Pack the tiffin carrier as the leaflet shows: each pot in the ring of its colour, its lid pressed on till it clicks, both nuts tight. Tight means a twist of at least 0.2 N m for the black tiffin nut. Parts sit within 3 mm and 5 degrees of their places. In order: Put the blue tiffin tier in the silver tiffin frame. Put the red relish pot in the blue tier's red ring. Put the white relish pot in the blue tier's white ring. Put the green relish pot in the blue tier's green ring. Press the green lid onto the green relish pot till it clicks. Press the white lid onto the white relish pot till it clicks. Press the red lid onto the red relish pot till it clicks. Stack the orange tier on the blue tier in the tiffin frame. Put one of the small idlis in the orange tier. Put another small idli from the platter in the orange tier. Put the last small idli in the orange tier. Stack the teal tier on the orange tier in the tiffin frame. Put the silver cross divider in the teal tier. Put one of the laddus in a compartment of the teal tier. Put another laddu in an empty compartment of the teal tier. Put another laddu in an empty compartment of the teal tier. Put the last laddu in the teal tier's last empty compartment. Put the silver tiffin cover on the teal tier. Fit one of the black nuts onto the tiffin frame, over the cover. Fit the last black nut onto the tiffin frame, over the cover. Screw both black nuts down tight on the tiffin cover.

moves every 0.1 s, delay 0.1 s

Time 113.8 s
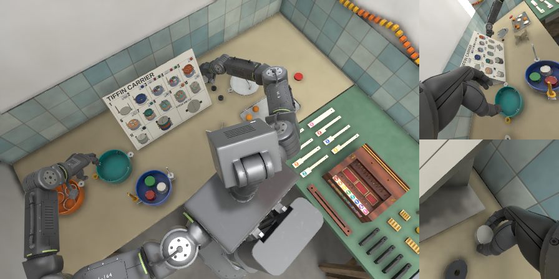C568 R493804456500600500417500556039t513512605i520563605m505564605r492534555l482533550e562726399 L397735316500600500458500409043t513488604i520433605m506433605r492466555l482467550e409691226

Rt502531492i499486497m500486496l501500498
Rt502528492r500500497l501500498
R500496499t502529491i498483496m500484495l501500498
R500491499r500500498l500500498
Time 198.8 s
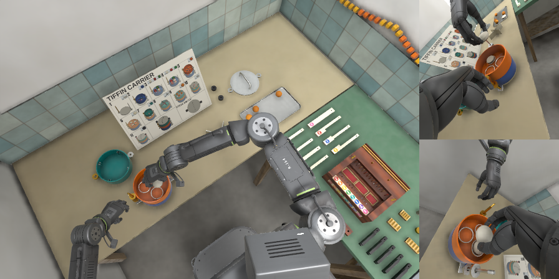C568 R448766310501600500404501472035t513515604i520562605m505562605r492534548l482534544e538702334 L418774284500600500459500409024t513479604i518442605m503442605r490442602l477441592e419724191

R493549493
R498539497
R501525500
hold
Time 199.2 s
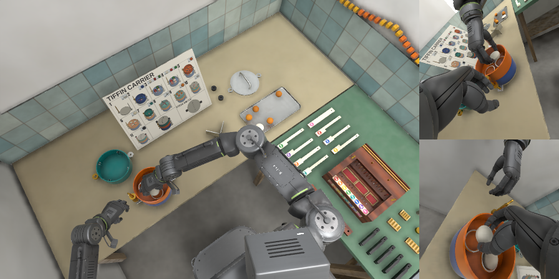C568 R445781308500600500405500469035t513515604i520562605m505562605r492534548l482534544e534712331 L418774284500600500459500409024t513479604i518442605m503442605r490442602l477441592e419724191

hold
hold
hold
hold
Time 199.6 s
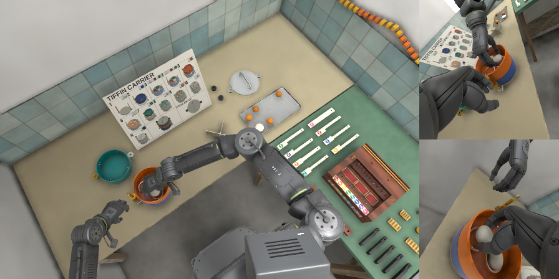C568 R445784308500600500405500469035t513515604i520562605m505562605r492534548l482534544e534712330 L418774284500600500459500409024t513479604i518442605m503442605r490442602l477441592e419724191

hold
hold
R503500500
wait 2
R502499500
hold
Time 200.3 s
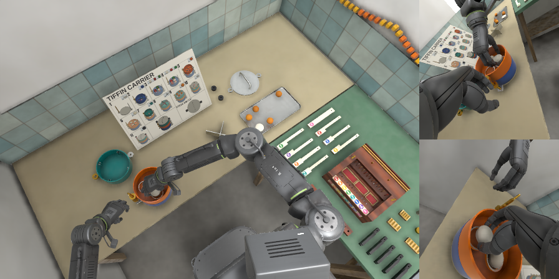C568 R445784308500600500405500469035t513515604i520562605m505562605r492534548l482534544e535712331 L418774284500600500459500409024t513479604i518442605m503442605r490442602l477441592e419724191

hold
R502501499
R503503498
R503505498e500500499
R503506498
R503506498
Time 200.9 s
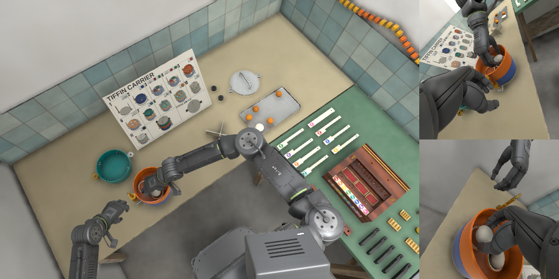C568 R446785308500600500405500469035t513515604i520562605m505562605r492534548l482534544e535713330 L418774284500600500459500409024t513479604i518442605m503442605r490442602l477441592e419724191

R502506499
hold
hold
hold
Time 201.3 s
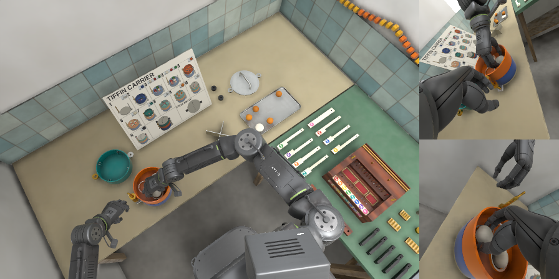C568 R446787308500600500405500469035t513515604i520562605m505562605r492534548l482534544e534714330 L418774284500600500459500409024t513479604i518442605m503442605r490442602l477441592e419724191

hold
Rt500505499i499497499m500498499r500501500
Rt500499500i500499500m500499500r500500499
Ri500501500m500501500r500499500
Rt500499500i500502500m500502500r500499500
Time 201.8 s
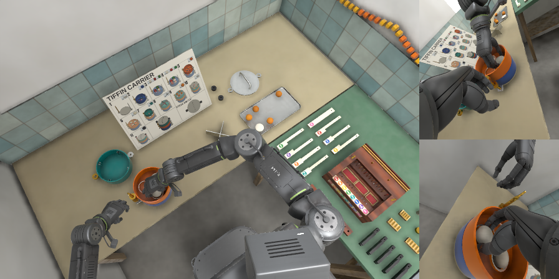C568 R446787308500600500405500469037t513513604i520563605m505562605r492534547l482534544e534714330 L418774284500600500459500409024t513479604i518442605m503442605r490442602l477441592e419724191

Rt500499500i500503500m500503500
Rt500498500i500503500m500504500
Rt500497500i500504500m500506500r500500502l500499502
Rt500498500m500504500r500501504l501498502
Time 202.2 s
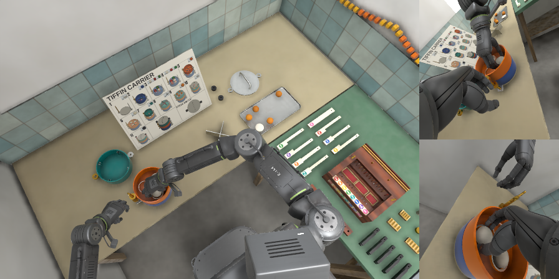C568 R446787308500600500405500469044t513511604i520566605m505567605r492534548l482534544e534714330 L418774284500600500459500409024t513479604i518442605m503442605r490442602l477441592e419724191

Rr500500504l500499504
Rl500500503
R502496499r500500502l500500502 L499499503
R502491499r500500502l500500501 L494499510
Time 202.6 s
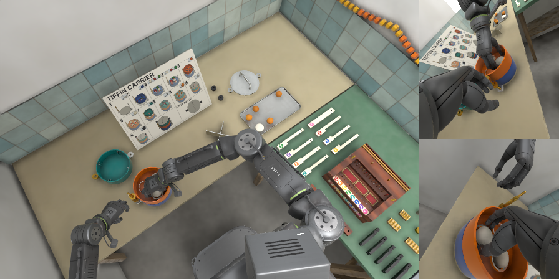C568 R446787308500600500405500469046t513510604i520568605m505569605r492534552l482533548e535713330 L418774284500600500459500409024t513479604i518442605m503442605r490442602l477441592e419724191

R502480500l500500501 L486499523
R502467500r500500502l500500502 L476499536
R505453503500501500500e508471510 L468499548
R510442506500502500500e514463513 L463499555
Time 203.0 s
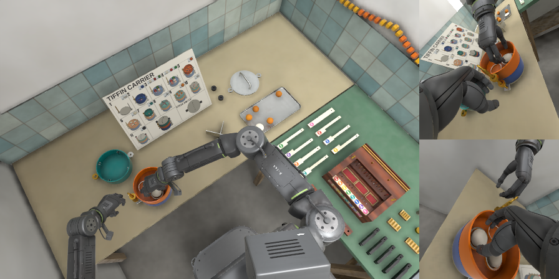C568 R446778308500600500405500470046t513510604i520568605m505569605r492534555l482533550e536708332 L411774294501600500459500409024t513479604i518442605m503442605r490442602l477441592e419728202

R520439512500505500500e525458517 L462499557
R531442519500508500500 L463498557
R542452526499512500500 L468498550
R550464533499514500500 L476497540
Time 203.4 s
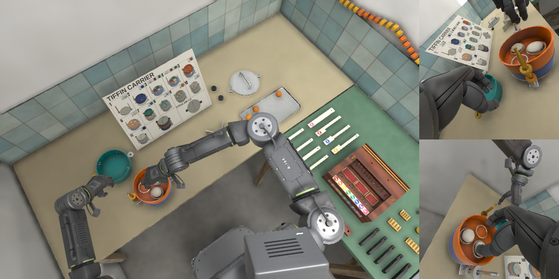C568 R454760314499600501403500477047t513510604i520568605m505569605r492534555l482533550e546695338 L398774312502600500459500409024t513479604i518442605m503442605r490442602l477441592e421729227

R556477537499516500500e557481516 L485498526
R559487539500517500500e561487513 L493498514
R561494540500517499500e561492509
R561498540500517499500e561496505
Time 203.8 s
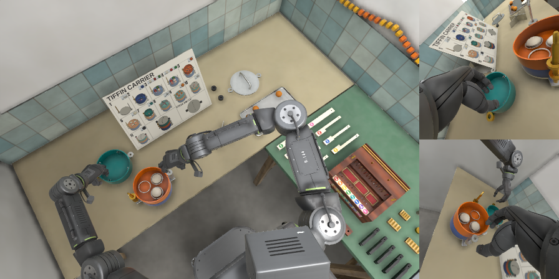C568 R472754326499600500400499496047t513510604i520568605m505569605r492534555l482533550e566690343 L394774319501600500459500409024t513479604i518442605m503442605r490442602l477441592e424725238

R561500541499518499500
R561501541499518499500 L501499499500500501500
R561501542500518499500
R561501542500518499500
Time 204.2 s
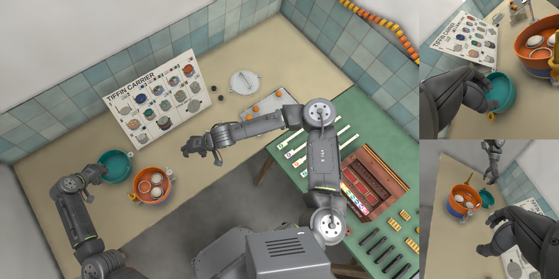C568 R491754340499600500401499515047t513510604i520568605m505569605r492534555l482533550e587690343 L394774319500600500459500409024t513479604i518442605m503442605r490442602l477441592e424725238

R561500541500518499500e557502486
R561500541500518500500e554502483
R561500541500517500500
R561501541500517499500
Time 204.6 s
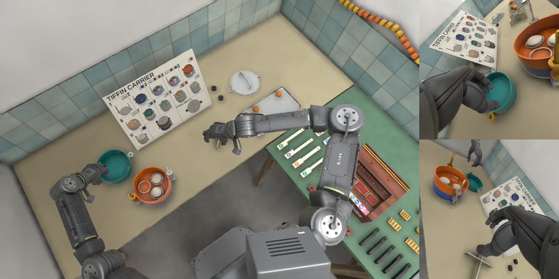C568 R511754354499600500406499535047t513510604i520568605m505569605r492534555l482533550e606691338 L394774319500600500459500409024t513479604i518442605m503442605r490442602l477441592e424725238

R561501541500518499500
R561500541500518499500
R560501541500518499500
R559504540500517500500
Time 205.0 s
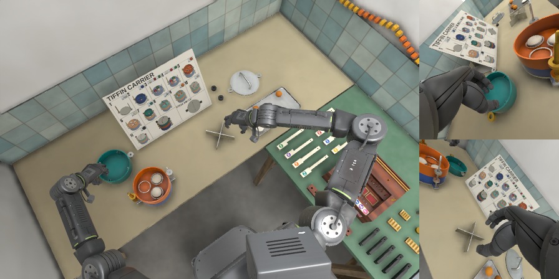C568 R530754368499600500415499553047t513510604i520568605m505569605r492534555l482533550e620694330 L394774319500600500459500409024t513479604i518442605m503442605r490442602l477441592e424725238

R557511539500517500500
R555518537500516499500
R549528533500515499500
R543538529501513499500
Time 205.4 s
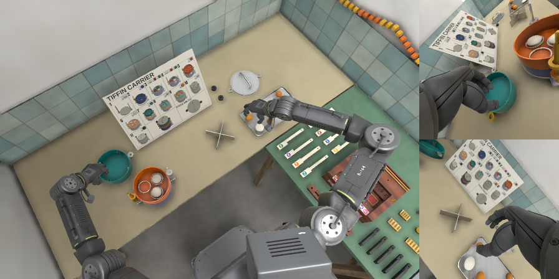C568 R548759380499600499426500567047t513510604i520568605m505569605r492534555l482533550e627697325 L394774319500600500459500409024t513479604i518442605m503442605r490442602l477441592e424725238

R534547523501510500500e497505504
R525554517501507500500
R517557511501505499500
R510559505
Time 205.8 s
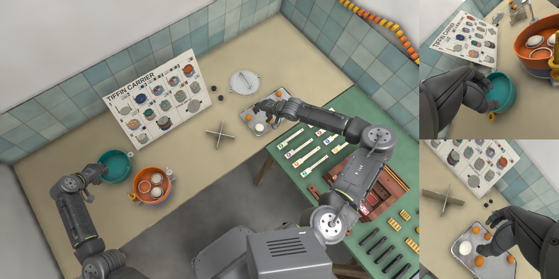C568 R558776387499600500433500574047t513510604i520568605m505569605r492534555l482533550e625699326 L394774319500600500459500409024t513479604i518442605m503442605r490442602l477441592e424724239

R505554501
R501545499
R500531498
R499517498
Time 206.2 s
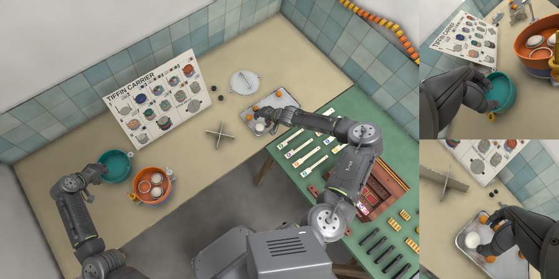C568 R559792388500600500434500575047t513510604i520568605m505569605r492534555l482533550e619703330 L394774319500600500459500409024t513479604i518442605m503442605r490442602l477441592e424724238

hold
hold
hold
hold
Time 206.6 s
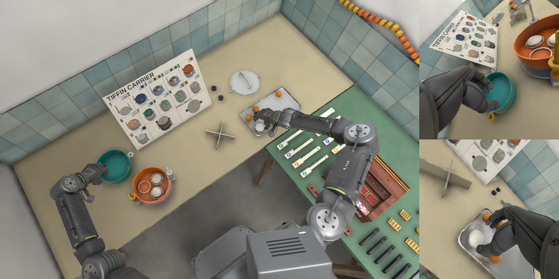C568 R559794388500600500434500575047t513510604i520568605m505569605r492534555l482533550e618704331 L394774319500600500459500409024t513479604i518442605m503442605r490442602l477441592e424724238

hold
hold
R499499498
R498499498
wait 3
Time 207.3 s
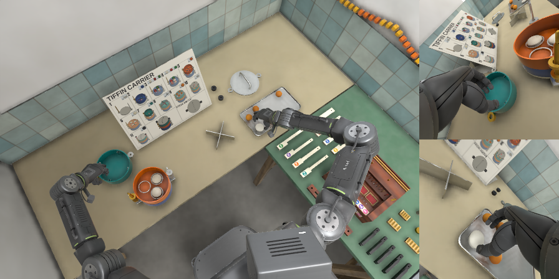C568 R558794388500600500434500575047t513510604i520568605m505569605r492534555l482533550e618704331 L394774319500600500459500409024t513479604i518442605m503442605r490442602l477441592e424724238

hold
Rt500498501i499504501m500496499
Rt500492501i497510501m499485491
Rt500485500i495515500m499473477
Rt500484498i495515498m500474467
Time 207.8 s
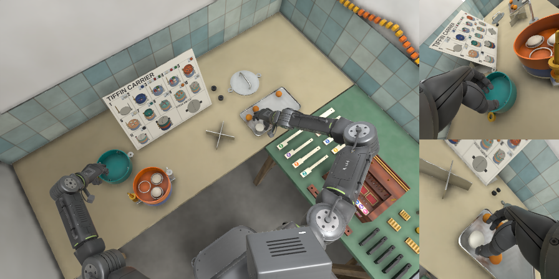C568 R558794388500600500434500575052t512501606i517579606m504552594r492534555l482533550e618704331 L394774319500600500459500409024t513479604i518442605m503442605r490442602l477441592e424724238

Rt500488498i495510498m501485469
hold
hold
Rm500500497
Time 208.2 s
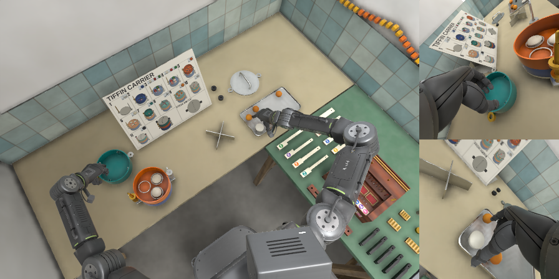C568 R558794388500600500434500575060t512490603i513588604m505537564r492534555l482533550e618704331 L394774319500600500459500409024t513479604i518442605m503442605r490442602l477441592e424724238

hold
hold
Rt500509501i500495501
Rt500515501i500489501
Rt500514501i500488501
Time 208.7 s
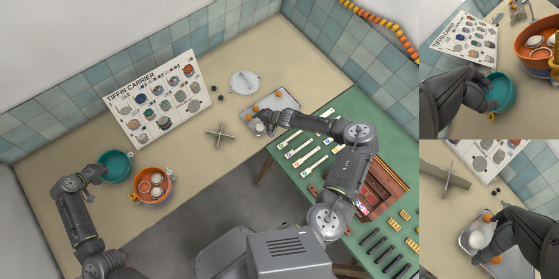C568 R558794388500600500434500575049t513498604i512581606m505537562r492534555l482533550e618704331 L394774319500600500459500409024t513479604i518442605m503442605r490442602l477441592e424724238

Rt500505500i500492499
Rt500503500i500502499
Rt500509500i500497500m500500499r500500499l501500499
R500501499t500502500i500499500m500499500r500500501l501500500
R500506498t500504500i500493500m500500499r499500500l500500499
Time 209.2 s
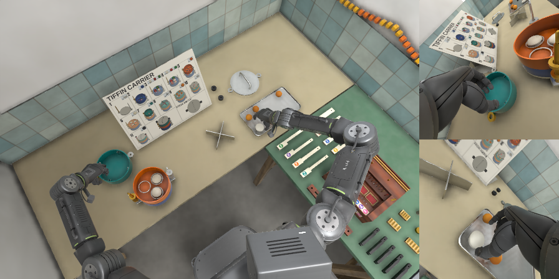C568 R558794388500600500434500575035t513508605i513574606m505537562r492534555l482533550e618704331 L394774319500600500459500409024t513479604i518442605m503442605r490442602l477441592e424724238

R500512498500501501500t500498500i500501500m500500501r500500501l500500501
R500516498t500498500i500501500
R500518498
R500516498
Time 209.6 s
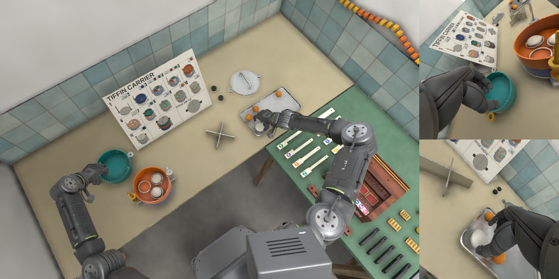C568 R558798388499600500434500575035t513507605i513573606m505537563r492534556l482533550e617707331 L394774319500600500459500409024t513479604i518442605m503442605r490442602l477441592e424724238

R500512498t500499500
hold
R500503498
hold
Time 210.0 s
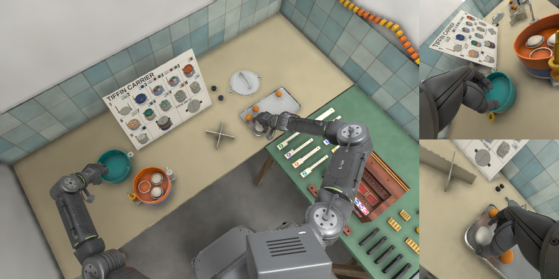C568 R558802388499600500434499575036t512506605i513573606m505537563r492534556l482533550e615708332 L394774319500600500459500409024t513479604i518442605m503442605r490442602l477441592e424724238

hold
hold
Rt500505500i500496500
hold
R500500499500500500500t501500500i500496500
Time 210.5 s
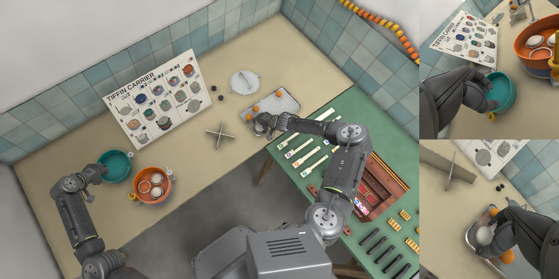C568 R558802387499600500434500575034t512507604i513570606m505537563r492534556l482533550e615709332 L394774319500600500459500409024t513479604i518442605m503442605r490442602l477441592e424724239

Ri500496500
Rt500499500i500495500
Ri500495500
Ri500495500
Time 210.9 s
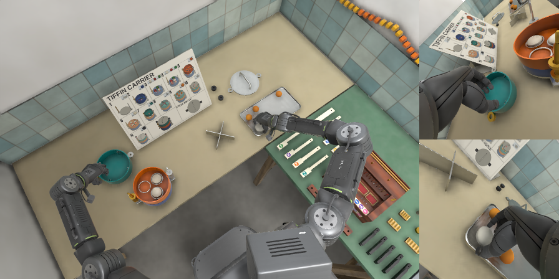C568 R558802387499600500434500575032t512506604i513565606m505537563r492534556l482533550e615708332 L394774319500600500459500409024t513479604i518442605m503442605r490442602l477441592e424724239

Ri500494500
Ri500494500
Ri500494500
Ri500494500
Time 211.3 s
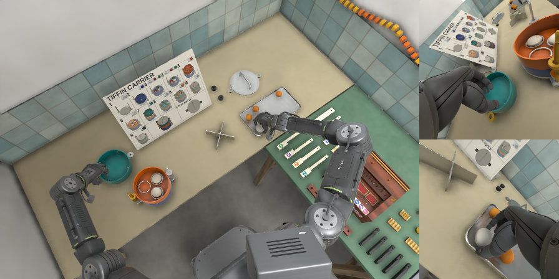C568 R558802387499600500434500575029t512506604i513558606m505537563r492534556l482533550e615708332 L394774319500600500459500409024t513479604i518442605m503442605r490442602l477441592e424724238

Ri500494500
Rt501505500i500496499l500500499
Rt501510500i501493498m500500498r500500498l500500498
R500497499t501512499i501492497m500500497l501500498
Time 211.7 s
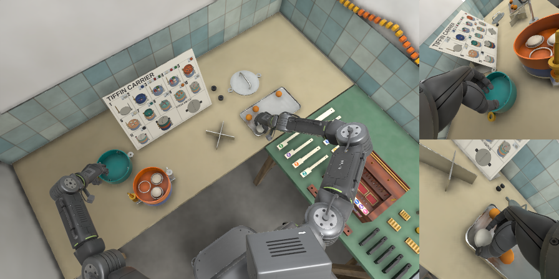C568 R558802387499600500434500575027t512506604i513555606m505537562r492534555l482533550e615708332 L394774319500600500459500409024t513479604i518442605m503442605r490442602l477441592e424724238

R500492499t501512499i501490497r500500497l501500498
R500481500m500500497l501500498e502488501
R500467499r500500498l500500498e508482498
R499453499m500500497r500500498l500500498
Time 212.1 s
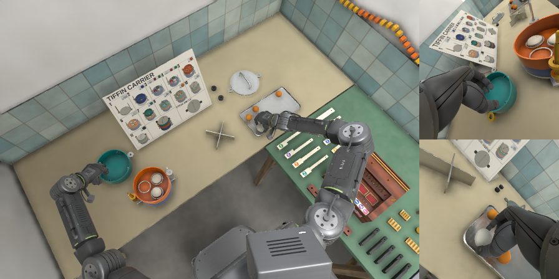C568 R558797388499600500434500575026t513507604i512555605m505537558r492534552l483533547e617705332 L394774319500600500459500409024t513479604i518442605m503442605r490442602l477441592e424724239

R499441497
R495433495t500511500m500500497r499500498l500500498
R490430492
R482432488499501500500m500500498r500500498l500501498
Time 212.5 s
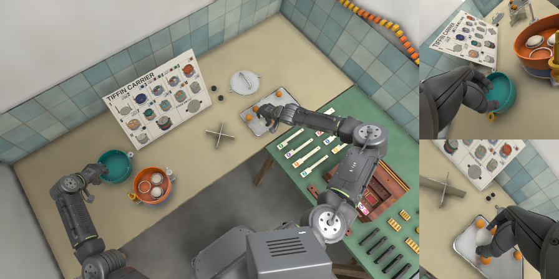C568 R557777387499600500435499576027t512507605i512555605m505537555r492534550l482533545e624699327 L394774319500600500459500409024t513479604i518442605m503442605r490442602l477441592e424724238

R473437483499502500500
R462445477500503499500t500511499m500501498r500501498
R453456471500503499500
R446467467500504500500e475487518
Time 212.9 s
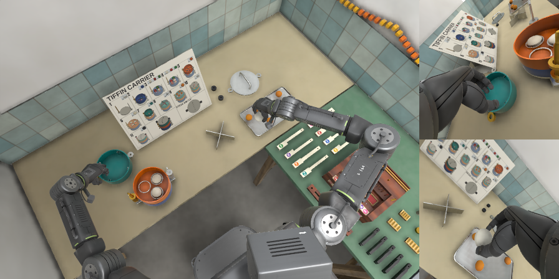C568 R546759381500600500437500577027t512507604i512555605m505538553r492534548l482534543e625696326 L394774319500600500459500409024t513479604i518442605m503442605r490442602l477441592e424724239

R441479465500504500500
R439488464500504500500
R438495462500504500500
R438498462500504500500
